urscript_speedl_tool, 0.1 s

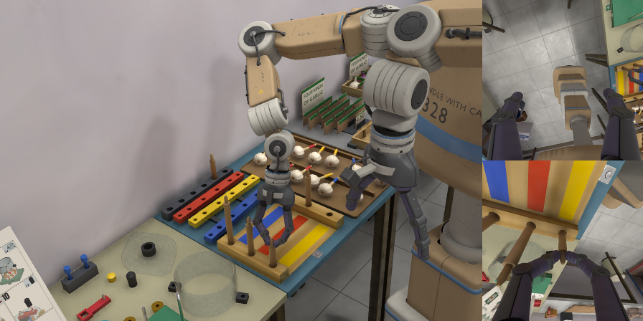R 4 888 1005, -14 93 -33, 89 -3 -45, 4, tips 0 -10 145, 0 10 145. L 178 565 659, 0 100 0, -56 0 83, 126, tips 0 75 146, 0 -74 147. Base. Camera 994, -4 54 84, 100 8 0

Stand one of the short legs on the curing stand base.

speedl(in_tool([-0.027, 0.000, -0.078, 0.00, 0.00, 0.00]), a=5) # right
rq_move(244) # right
set_thumb([0.000, -0.031, 0.007]) # right
set_index([0.000, 0.043, 0.009]) # right
speedl(in_tool([0.001, 0.004, -0.001, 0.00, 0.00, 0.00]), a=5) # left
rq_move(0) # left
set_thumb([0.000, 0.000, 0.000]) # left
set_index([0.000, 0.000, 0.000]) # left
set_base([0.000, 0.000, 0.00])
